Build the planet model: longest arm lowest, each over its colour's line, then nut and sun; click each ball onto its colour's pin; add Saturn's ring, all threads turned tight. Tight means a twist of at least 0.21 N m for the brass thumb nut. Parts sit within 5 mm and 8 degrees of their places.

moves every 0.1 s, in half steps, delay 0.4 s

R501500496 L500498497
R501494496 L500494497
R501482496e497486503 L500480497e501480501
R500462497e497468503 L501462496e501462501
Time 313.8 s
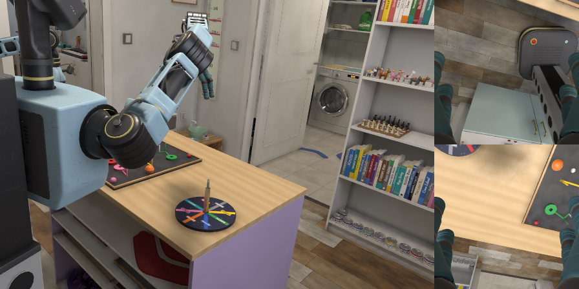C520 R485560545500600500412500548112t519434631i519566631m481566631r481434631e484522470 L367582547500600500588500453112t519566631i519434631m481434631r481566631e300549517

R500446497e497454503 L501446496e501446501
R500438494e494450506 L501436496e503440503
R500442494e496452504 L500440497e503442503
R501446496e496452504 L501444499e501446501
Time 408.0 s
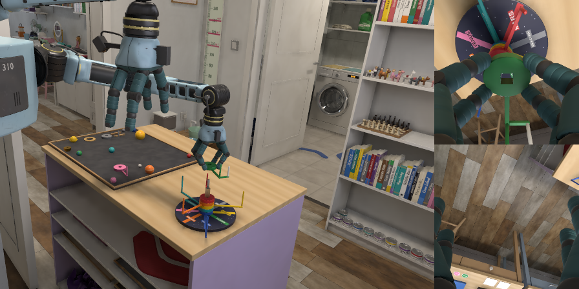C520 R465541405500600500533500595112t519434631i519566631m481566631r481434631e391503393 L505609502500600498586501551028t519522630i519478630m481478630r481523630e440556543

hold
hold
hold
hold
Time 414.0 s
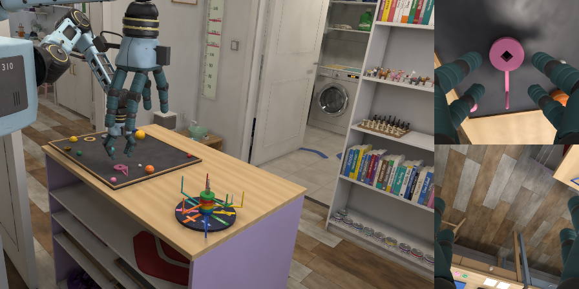C520 R465541405500600500533500595112t519434631i519566631m481566631r481434631e391503394 L418632568500600500583500556046t519531631i519469631m481469631r481531631e373518587

L496542499
L496526499
hold
Lt500494500i500506500m500506500r500495501
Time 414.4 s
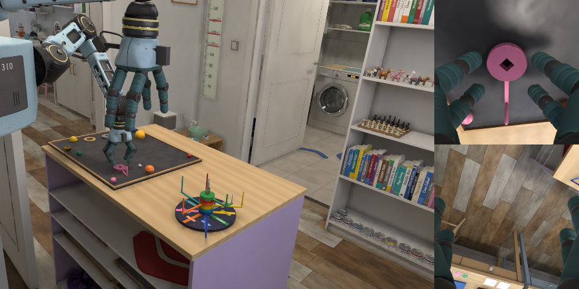C520 R465541405500600500533500595112t519434631i519566631m481566631r481434631e391504394 L419641568500600500582500558046t519531631i519469631m481469631r481531631e380525589

L499508499t500488500i500511500m500512500r500489501
Lr500489500
Lt500496499i500508499m500508499r500493499
Lt500493497i500514496m500515496r500484496
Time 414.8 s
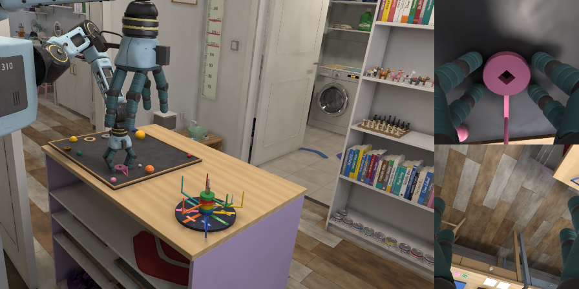C520 R465541404500600500533500595112t519434631i519566631m481566631r481434631e391503394 L418645567500600500582500558046t519532631i519470631m481469631r481531631e382526589

Lt500489495i500519493m500520493r500481493
L499504501t500489497i500518494m500519494r500481494
L499478501
L499446501
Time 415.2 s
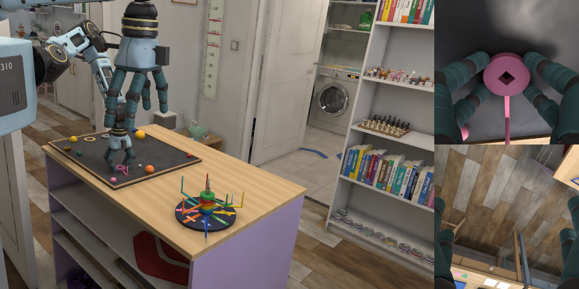C520 R465541404500600500533500595112t519434631i519566631m481566631r481434631e391504394 L418645567500600500582500558030t519523631i519477631m481476631r481525631e382526589

L499422499
L496418496e448454485
L494442497
L496470499
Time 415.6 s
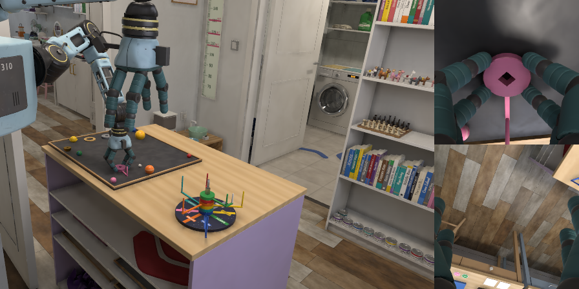C520 R466541405500600500533500595112t519434631i519566631m481566631r481434631e391504394 L419642568500600500582500558027t519522630i519478630m481477631r481523630e379524589

hold
L500498500
hold
hold
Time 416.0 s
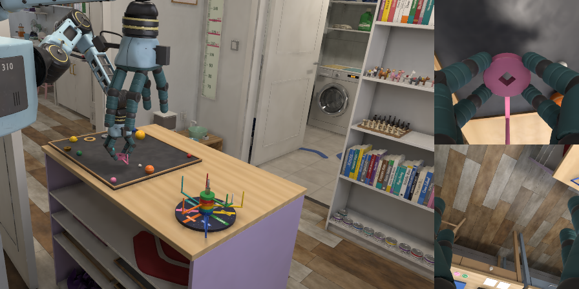C520 R465541404500600500533500595112t519434631i519566631m481566631r481434631e391504394 L418631567500600500582500558027t519522630i519479630m481477631r481523630e372517586

hold
hold
L538488467500530500500
L577478433500560500500
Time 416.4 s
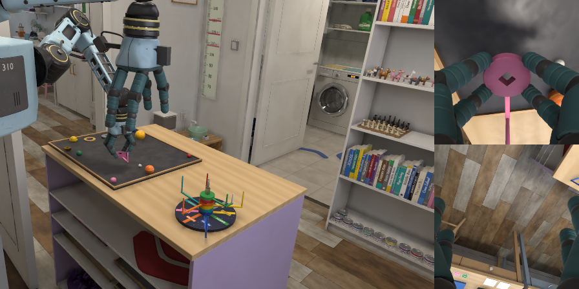C520 R465541405500600500533500595112t519434631i519566631m481566631r481434631e391504394 L418631568500600500582500558027t519522630i519479630m481477631r481523630e372517586

L604470408500580500500
L606468403500584500500
L606464403499586499500
L605462404499584499500
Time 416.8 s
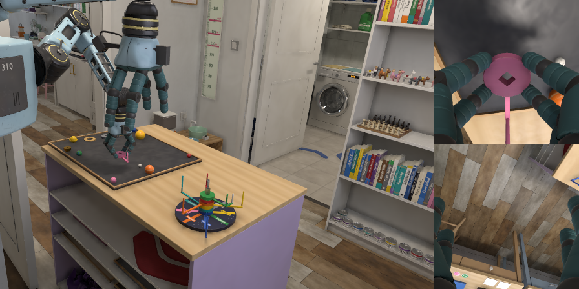C520 R465541405500600500533500595112t519434631i519566631m481566631r481434631e391504394 L422629564500600500587500549027t519522630i519479630m481477631r481523630e376520587

L605462404500584497500
L605462404500584497500
L605464404499586499500
L605466404499586499500e605584438
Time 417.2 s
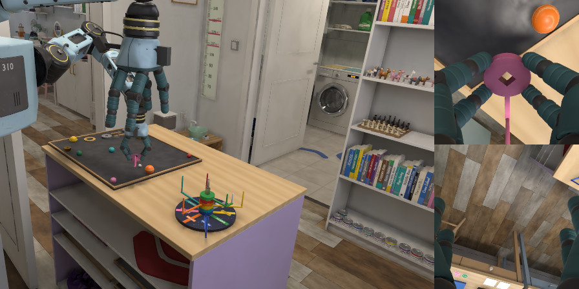C520 R465541405500600500533500595112t519434631i519566631m481566631r481434631e391504394 L442624547499600500600501498027t519522630i519479630m481477631r481523630e392533589

L606470403500586497500e607568422
L606472403500586497500
L608476401500586497500
L606482403501586499500
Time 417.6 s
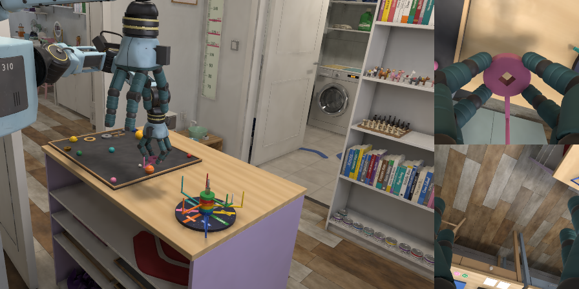C520 R465541405500600500533500595112t519434631i519566631m481566631r481434631e391503394 L461617530499600500585501447027t519522630i519479630m481477631r481523631e411550581

L608488401500586497500
L602494407500582497500
L570496437500556497500
L532498470501528496500
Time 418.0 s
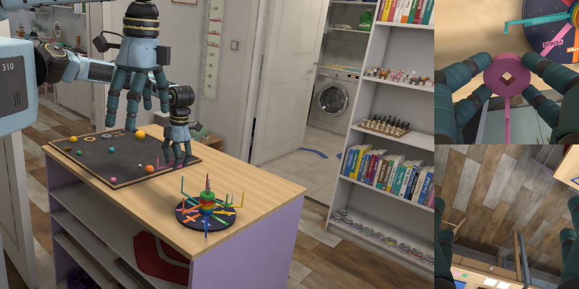C520 R465541405500600500533500595112t519434631i519566631m481566631r481434631e391503393 L481612512499600500545500411027t519522630i519479630m481477631r481523631e429558563

hold
hold
hold
L499500501
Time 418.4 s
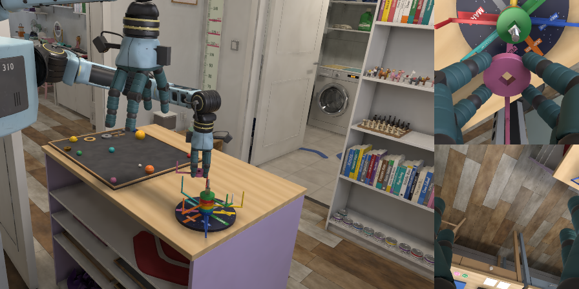C520 R466541404500600500533500595112t519434631i519566631m481566631r481434631e391503393 L498611497498600501501501400027t519522630i519479630m481477631r481523631e438559545

hold
L503500500
L521506501
L538516501
